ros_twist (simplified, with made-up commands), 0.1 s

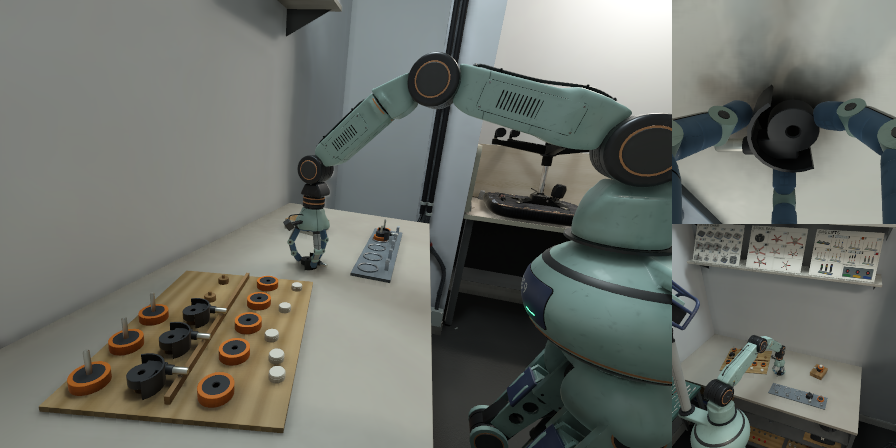R 610 -112 25, 0 0 -100, 59 -80 0, 48, tips 0 -33 146, 27 16 146, -27 16 145. Base. Camera 340 711 391, 23 -93 -29, -96 -26 9

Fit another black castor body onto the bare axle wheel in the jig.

twist: {linear: {x: 0.000, y: 0.000, z: 0.000}, angular: {x: 0.00, y: 0.00, z: 0.00}}
gripper: {position: 0.032}
thumb: {thumb_x: 0.000, thumb_y: 0.044, thumb_z: -0.028}
index: {index_x: -0.083, index_y: -0.049, index_z: -0.040}
middle: {middle_x: 0.076, middle_y: -0.043, middle_z: -0.035}
cmd_vel: {linear: {x: 0.000, y: 0.000}, angular: {z: 0.00}}
